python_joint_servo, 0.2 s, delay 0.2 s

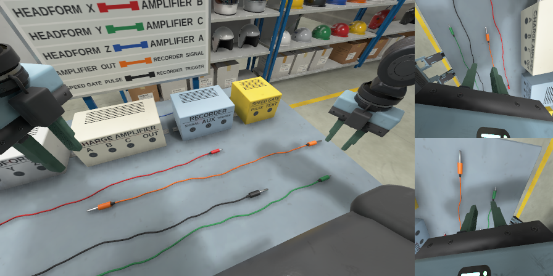R joints 50 100 -17 122 100 -87 98, 365 -456 133, 0 1 -100, -93 -37 0, 31. L joints 147 35 -93 110 115 -94 137, 436 132 252, 0 0 -100, 89 -46 0, 31. Torso joints 364. Base. Head -20 47. Camera 204 -27 464, 64 -23 -73, -34 -94 0
right.servo_j([0.875, 1.743, -0.300, 2.138, 1.740, -1.523, 1.702])
right.gripper.move(0.031)
left.servo_j([2.571, 0.611, -1.629, 1.913, 2.009, -1.648, 2.396])
left.gripper.move(0.031)
torso.move(0.364)
base.move(0.000, 0.000, 0.000)
head.move(-0.350, 0.820)

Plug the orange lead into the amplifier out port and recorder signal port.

right.servo_j([0.849, 1.435, -0.182, 1.967, 1.508, -1.743, 1.833])
left.servo_j([2.528, 0.647, -1.705, 1.965, 1.937, -1.561, 2.642])
